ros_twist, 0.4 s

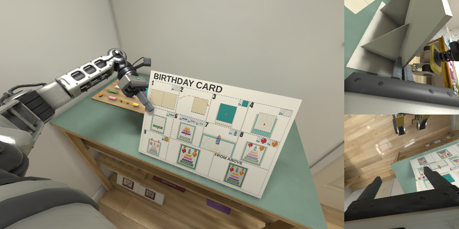R 302 -160 1205, 0 0 -100, 0 100 0, 110. L 408 299 1010, -22 -80 -56, -86 -12 50, 3. Base. Head 30 42. Camera 112 42 1326, 64 37 -67, 50 -86 0

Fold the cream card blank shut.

right_twist: {linear: {x: 0.000, y: 0.000, z: 0.000}, angular: {x: 0.00, y: 0.00, z: 0.00}}
right_gripper: {position: 0.110}
left_twist: {linear: {x: 0.014, y: -0.129, z: 0.001}, angular: {x: 0.00, y: 0.00, z: 0.00}}
left_gripper: {position: 0.000}
cmd_vel: {linear: {x: 0.000, y: 0.000}, angular: {z: 0.000}}
head: {pan: 0.00, tilt: 0.00}
